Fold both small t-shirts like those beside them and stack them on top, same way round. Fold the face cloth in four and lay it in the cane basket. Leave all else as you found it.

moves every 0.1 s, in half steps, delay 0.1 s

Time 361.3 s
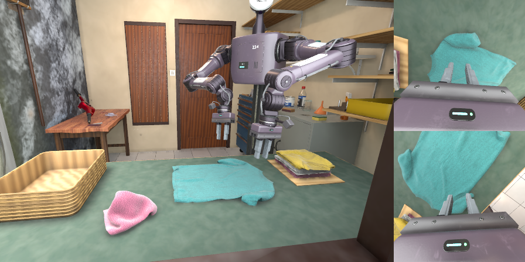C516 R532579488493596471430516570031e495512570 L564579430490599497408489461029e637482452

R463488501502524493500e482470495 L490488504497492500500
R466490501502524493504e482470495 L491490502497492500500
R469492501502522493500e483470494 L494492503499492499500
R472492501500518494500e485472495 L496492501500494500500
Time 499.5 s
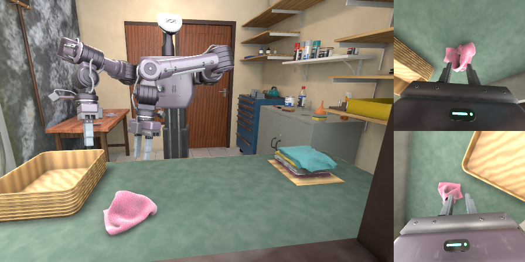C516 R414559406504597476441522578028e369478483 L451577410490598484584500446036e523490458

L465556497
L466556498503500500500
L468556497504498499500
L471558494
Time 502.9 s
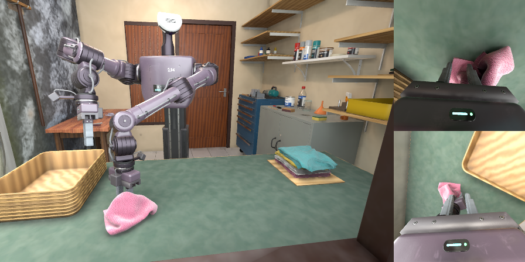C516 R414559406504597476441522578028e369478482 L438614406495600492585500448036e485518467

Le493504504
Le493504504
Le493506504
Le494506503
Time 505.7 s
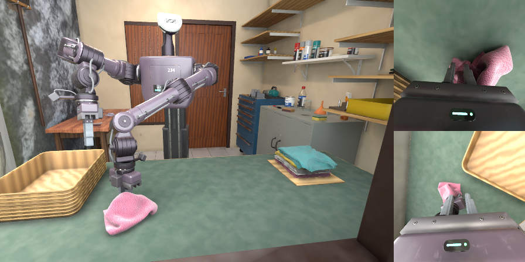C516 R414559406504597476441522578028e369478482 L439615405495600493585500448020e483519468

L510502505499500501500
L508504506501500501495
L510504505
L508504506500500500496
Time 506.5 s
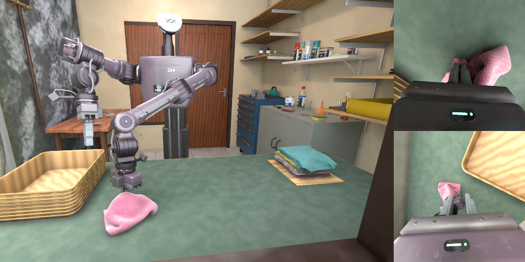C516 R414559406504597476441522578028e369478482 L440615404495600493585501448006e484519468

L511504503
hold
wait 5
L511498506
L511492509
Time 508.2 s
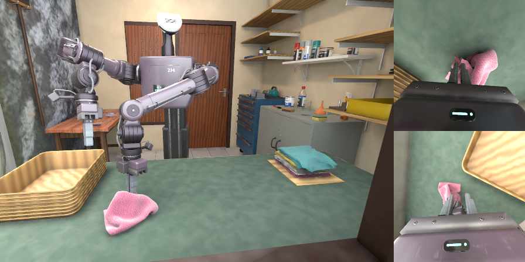C516 R414559406504597476441522578028e368478483 L445604411495599491582499442005e507507458

L521480535498510504500
L521482535497510503500
L521484535497508503500
L524488535499508501500
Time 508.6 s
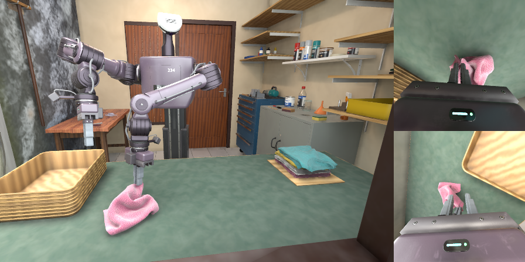C516 R414559406504597476441522578028e368478483 L449600419491599489577500437005e518503457

L525492537499510501500
L525492537499510501500
L525492534499510501500
L525494534499510501500
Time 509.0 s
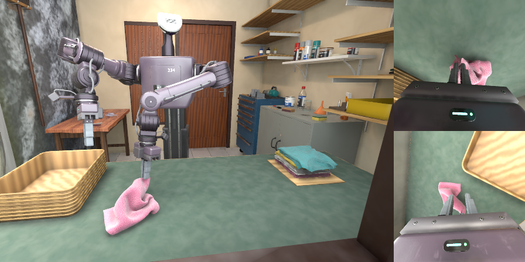C516 R414559406504597476441522578028e368478483 L454598426490599489573500432005e528501457

L524496529499508501500
L521496526499506501500
L516498521499504501500
L511498515500504500500
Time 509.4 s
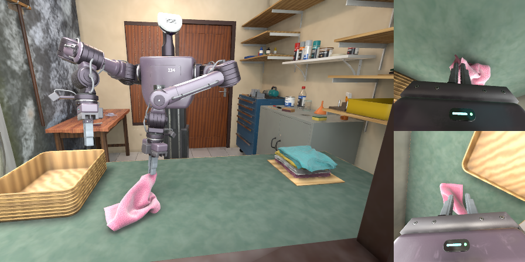C516 R414559406504597476441522578028e369478483 L459597432488598488569500427005e535501458

L505498509
hold
hold
hold
hold
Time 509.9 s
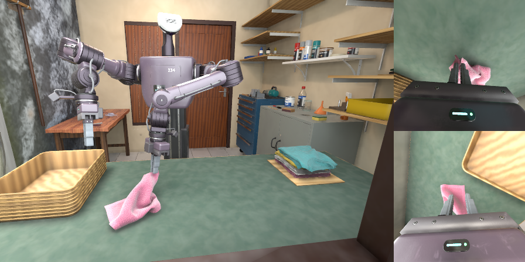C516 R414559406504597476441522578028e369478483 L460597433488599488568500427005e535501458

R504506502
R508516500501500501503
R513526499504500504500
R517534498504502504505
R520542498504502504500
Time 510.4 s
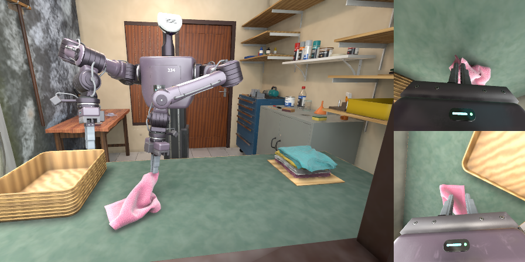C516 R416563405502598478441519578033e372480479 L460597433488599488568500427005e535501458

R521548500504500504500
R523550498505500506500
R520550498505502506503
R517552498506502503500
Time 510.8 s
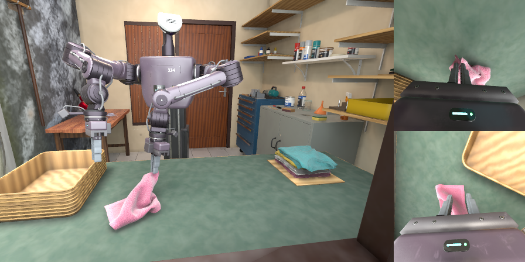C516 R420574404498598482441513580036e380486474 L460597433488599488568500427005e535501458

R516552499506500503500
R513552499504500504500
R513552499504502504500
R513554499506502503500
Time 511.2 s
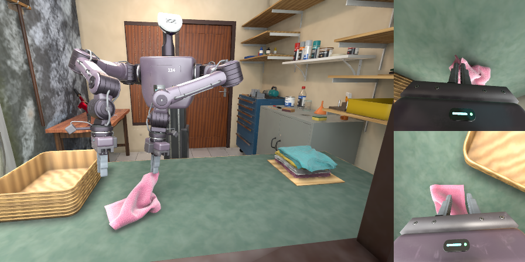C516 R424588403495599487441508581036e388493470 L460597433488599488568500427005e535501458

R513554499506500503500
R511554501506500503500
R508552500506502503500
R506554500506502503500
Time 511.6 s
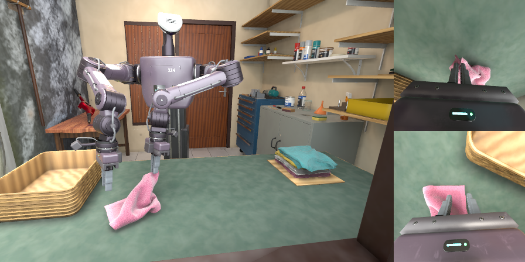C516 R426600403492599492442502581036e397501468 L460597433488599488568500427005e535501458

R507552502
R503548503501500501500
R500540503
R500530503
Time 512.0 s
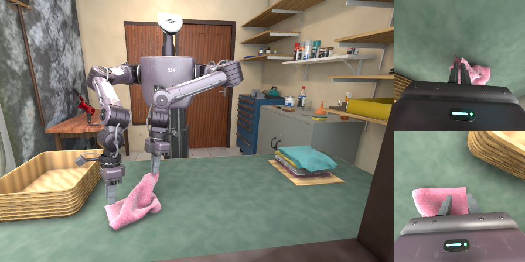C516 R427611402491599494442500582036e404510468 L460597433488599488568500427005e535501458

R498520504
R498510504
hold
hold
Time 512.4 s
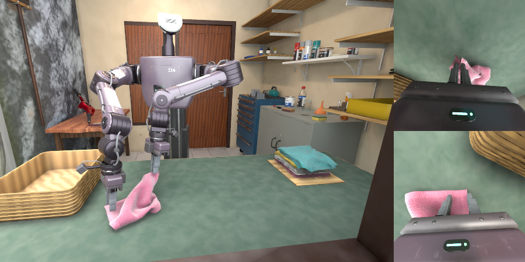C516 R427615402491599494442500582036e405512468 L460597433488599488568500427005e535501458

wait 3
R498496507
hold
R498498504
hold
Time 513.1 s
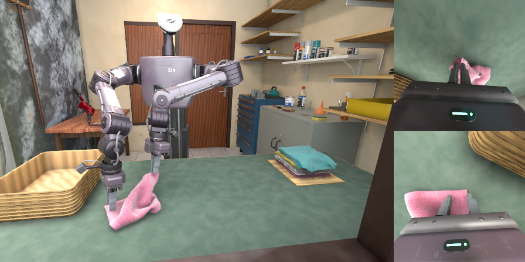C516 R427614402491599494442500582036e405511468 L460597433488599488568500427005e535501458

hold
R500498503
R501500499
R501502499
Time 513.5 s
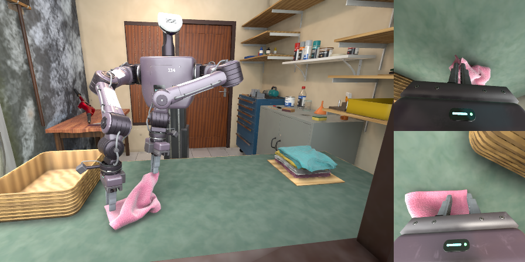C516 R427615402491599494442500582036e406512468 L460597433488599488568500427005e535501458

R501504501
R500504503
hold
hold
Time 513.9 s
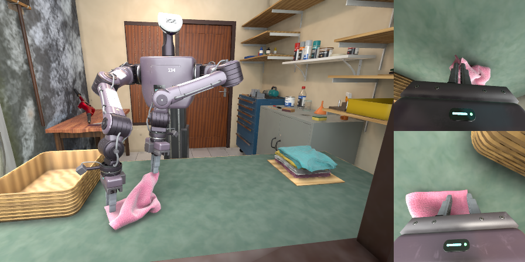C516 R427615401491599494442500582036e407513468 L460597433488599488568500427005e535501458

R498504504
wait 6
R500504503500500500495
R501504501
R501504501499500501490
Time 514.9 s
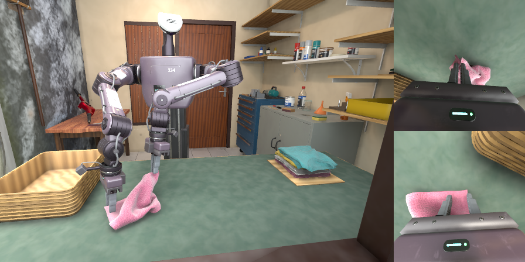C516 R428615401491599494442500582036e408513468 L460597433488599488568500427005e535501458

R501504501
R500504503500500500494
R501504501
R501504501500500500495
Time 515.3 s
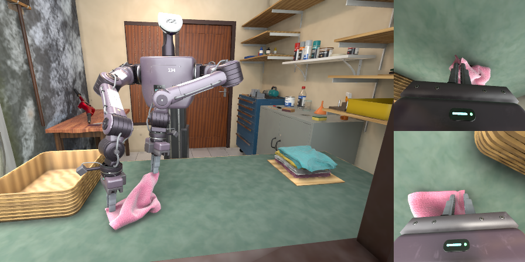C516 R428615400491599493442500582020e409514468 L460597433488599488568500427005e535501458

R501506501
R501504501500500500495
R501504501
R501504501500500500497
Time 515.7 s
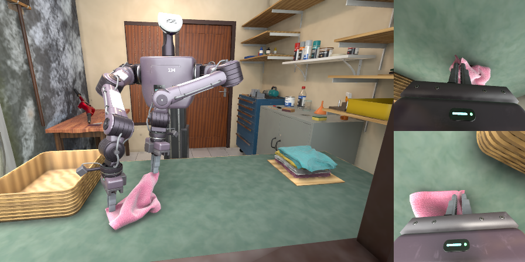C516 R429615400491599493442500582010e411514468 L460597433488599488568500427005e535501458

R503506500
R501504501
R503504503500500500495
R503504503
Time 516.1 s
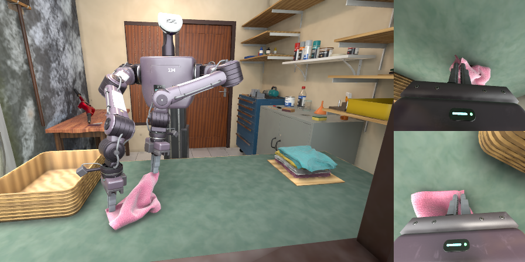C516 R429615399491599494442500582004e414516469 L460597433488599488568500427005e535501458

hold
hold
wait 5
R500496506 L501496501
R498486507499502499500 L503494500
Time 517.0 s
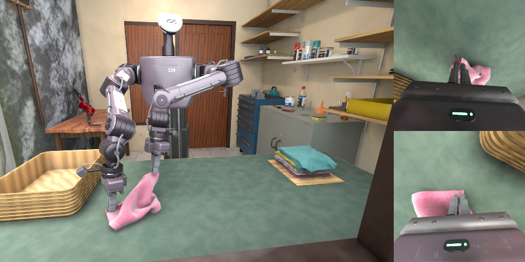C516 R429615399491599494442500581004e414516469 L460597433488599488568500427005e535501458

R495472510 L503488497499500499500
R494458511499502499500 L504484499499502499500
R495450513497504497500 L506480500499504499500e501484501
R497446514499506496500 L508476500499504499500e501478501
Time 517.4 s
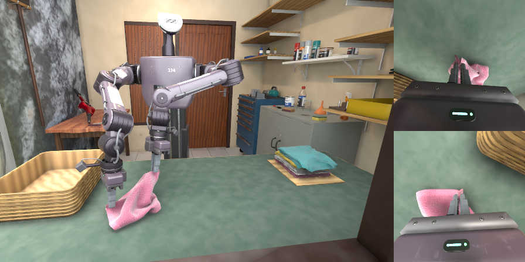C516 R429609399492599493443501582004e405508467 L461594432488599488567499426005e536498459

R497446514499506496500 L510472502499504499500e501482501
R498446513497504497500 L513472502499504496500
R501446516497504497500 L514470503499506496500
R502444517494506497500 L515466505497508497500
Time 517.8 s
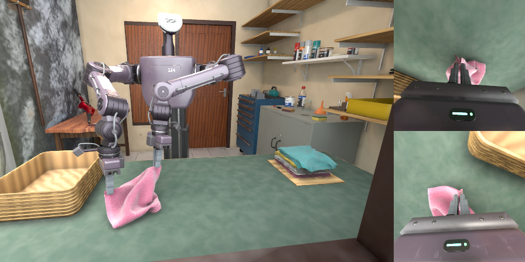C516 R429597402494599491446505584004e396500468 L463589432490599487565497424005e538494459

R505446517494506497500 L517464506497508497500
R506448519496506496500 L518462508496510496500
R508448520496508496500 L521460508495512494500
R509448519494508497500 L521460508496512496500
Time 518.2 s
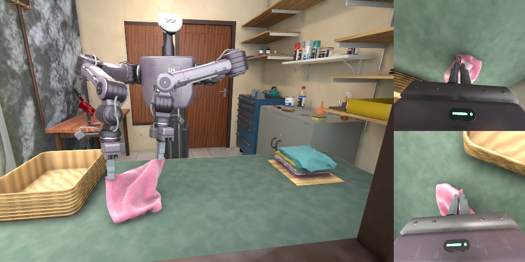C516 R430585405497599488450509586004e388493470 L467581433492599485559493419005e542489461

R509450522494506497500e484466509 L521462511496512496500
R512452525494508497500e487458512 L524460511495512494495e508462512
R513454529494508497500e484466512 L525460512496512493500e506450516
R511456533493508495500e482468513 L525462512496514493500e509458516
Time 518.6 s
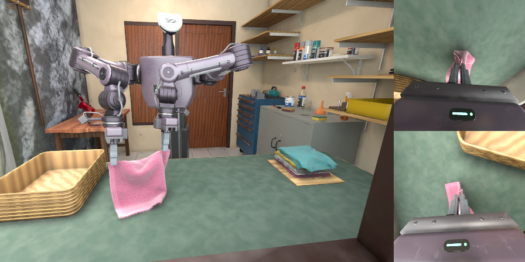C516 R432574410498599483456514588004e383485473 L472572435494598482551488415005e545481464

R508458536495510494500e482466516 L522466515496514493500e509462516
R508462539496510496500e482474516 L522468518495512494500e509460519
R508466541496510496500e481482515 L520470522495512494500e511466517
R511468544496510496500e484476515 L520472525496512493500e512476516
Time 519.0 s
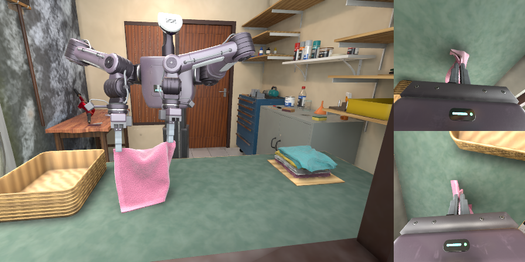C516 R434566417500598480462519591004e378478477 L478565438497598479541482411003e548472469

R509470546496510496500e486470518 L519474526497512494500e508472517
R506472548497510497500e485476516 L517474528497512494500e506466522
R508474550497510497500e484484515 L515476532497512494500e506472519
R508476550496510496500e486480518 L514480533497510494500e509482516
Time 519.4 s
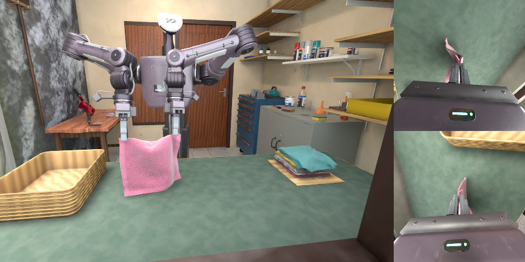C516 R436559427501597477469522593004e374473481 L482559444499597477532478408003e550466473

R506478551497508497500e489472521 L514482533497510494500
R505482553499508496500e489478518 L514482533497510494500
R507484553499510496500 L513482535496510496500e505478517
R507486553499510496500 L510484534496510496500e500468524
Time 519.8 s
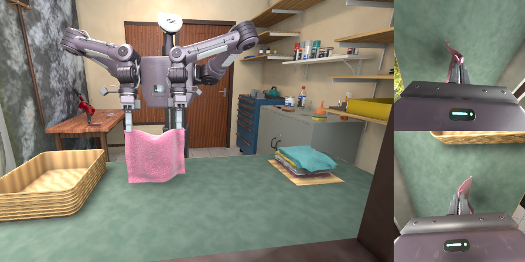C516 R438555438503597475476525594004e371468486 L485555451501597475524475406003e552461477

R505488553497508497500 L511488536497510494500e500474521
R505488553497508497500e492484515 L511488536499508496500
R505492550499508496500e499476517 L510490532499508496500
R505494544500508497500e499480514 L509492527499508496500
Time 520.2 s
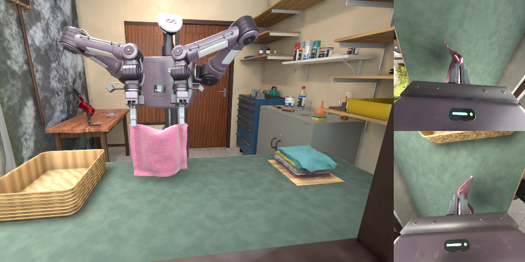C516 R439553450503596473483528595004e369464489 L487553458503596473517473405003e553457481

R503496533500506497500e501492507 L506494522
R502498523 L504496516499504499500
R501500513500502500500 L502498509
R500500506500502500500
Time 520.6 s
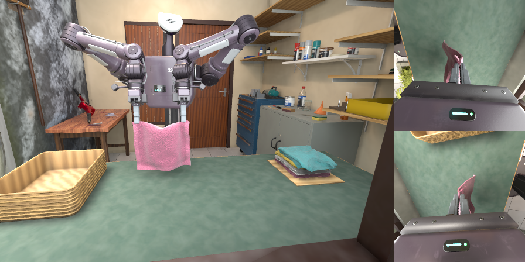C516 R440552456504596472486528595004e369463491 L488552462503596472513472405003e554456482

hold
hold
hold
hold
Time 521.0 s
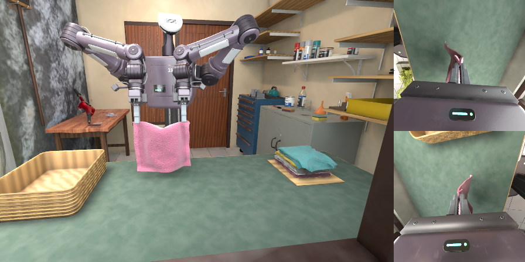C516 R440552456504596473487528595004e369463491 L489552462503596472513472405003e554456482

hold
R500500500
hold
R501498501
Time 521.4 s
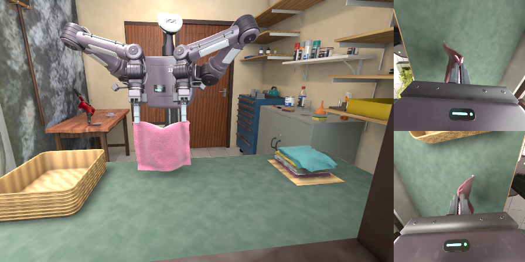C516 R440552456504596473487528595004e369463490 L489552462503596472513472405003e554456482

hold
hold
hold
hold
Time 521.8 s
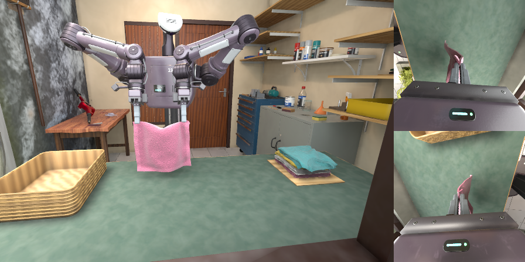C516 R440552456504596473487528595004e369463490 L489552462503596472513472405003e554456482

hold
hold
hold
hold
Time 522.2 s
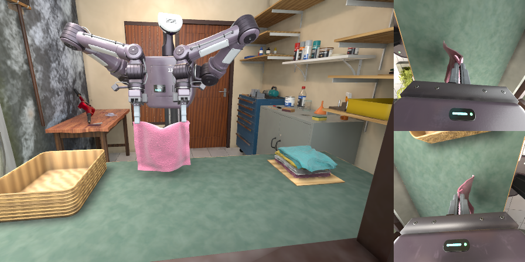C516 R440552456504596473487528595004e369463490 L489552462503596472513472405003e554456482

hold
hold
hold
hold
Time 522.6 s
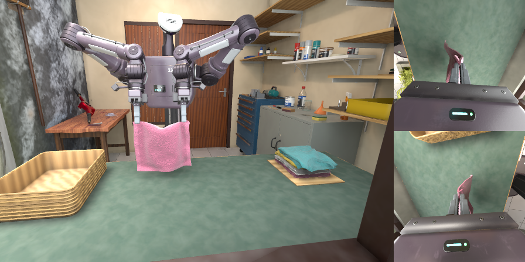C516 R440552456504596473487528595004e369463490 L489552462503596472513472405003e554456482

hold
hold
hold
hold
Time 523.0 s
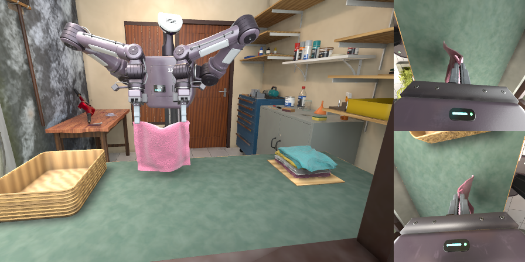C516 R440552456504596473487528595004e369463490 L489552462503596472513472405003e554456482

hold
hold
hold
hold
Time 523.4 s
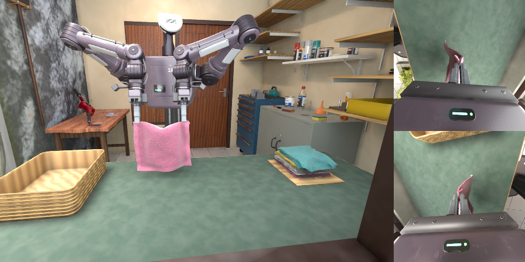C516 R440552456504596473487528595004e369463490 L489552462503596472513472405003e554456482

hold
hold
hold
hold
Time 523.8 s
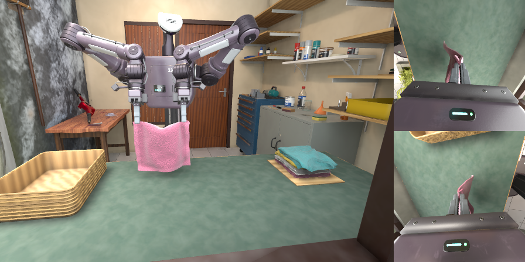C516 R440552456504596473487528595004e369463490 L489552462503596472513472405003e554456482

hold
hold
hold
hold
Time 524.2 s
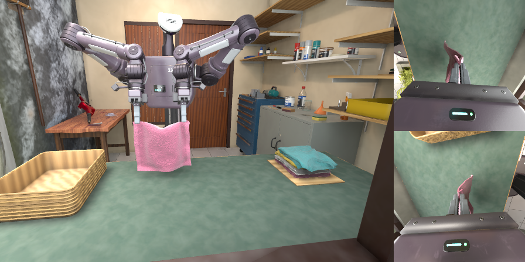C516 R440552456504596473487528595004e369463490 L489552462503596472513472405003e554456482

hold
hold
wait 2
R499504501 L500504503
R499508501 L501512504501500499500
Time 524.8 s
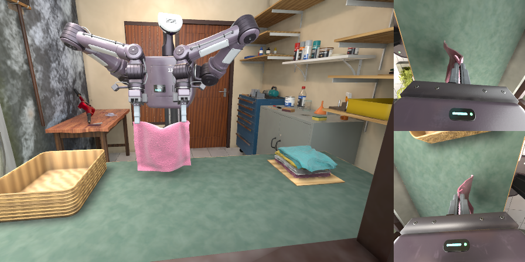C516 R440553456504596473487528595004e369463490 L489552462503596472513472405003e554456482

R497514500 L503522503
R494520497500502500500 L504528499503500500500
R495528494503502500500 L504534496
R499532490 L505538493503500500500
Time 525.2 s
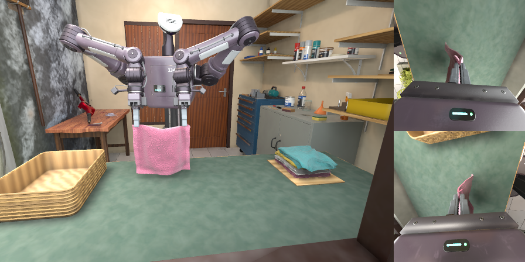C516 R439557455503596474487527596004e369466488 L489558461504596474513474404003e553460479

R501532483503500500500 L505536487504500502500
R502530479506500500500 L505532479504500502500
R503530476 L505530476503500500500
R503530476503500500500 L504528475504500499500e496514487
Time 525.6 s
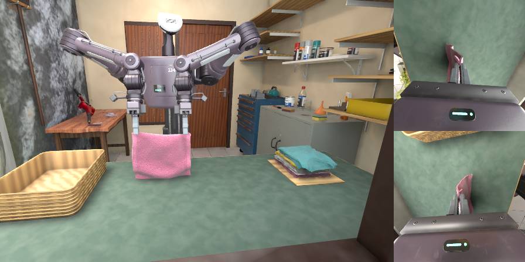C516 R439565450503597477487523596004e371470484 L491566457503597477513477404003e553465475

R504526475503502500500 L503526473504502502500e498514491
R503526473504502502500 L504526472504502502500
R504526472 L506526471503500500500
R506524471503500500500e521512484 L506526471503500500500
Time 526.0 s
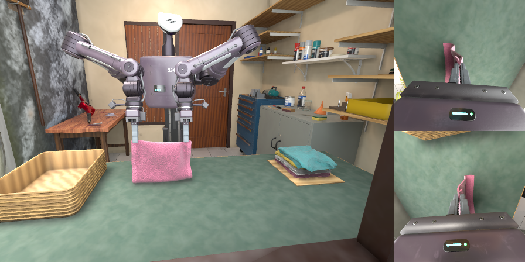C516 R440571443502598479487521597004e375473480 L492573450503598480513480403003e553468473

R503524470504500499500e519512485 L503524470503500500500
R503524470 L504524472503500500500
R503526470503500500500 L504524472
R503526470 L503526470501500501500
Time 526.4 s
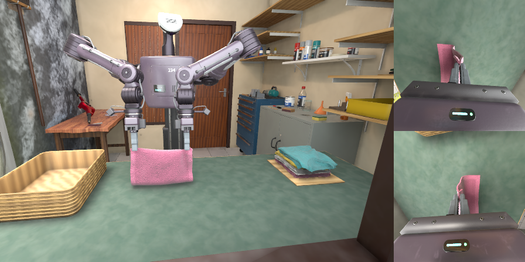C516 R441577436502598482487518598004e379477477 L493578443503598482513482402003e552472471

R504524472503500500500 L503526470503500500500
R504526472 L504526472503500500500e496524487
R503526470503502500500 L504524472503500500500e501536486
R504526472 L504524472503500500500
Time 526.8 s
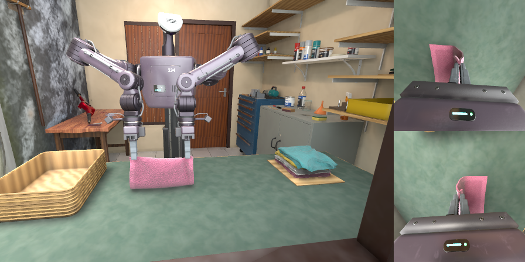C516 R442583429502599484487516598004e384481474 L494585436502599485513485402003e552478468

R504522475 L504524475
R502518479500500500500 L501520480501500501500
R501514486 L501514486
R500510492503500500500 L502508490
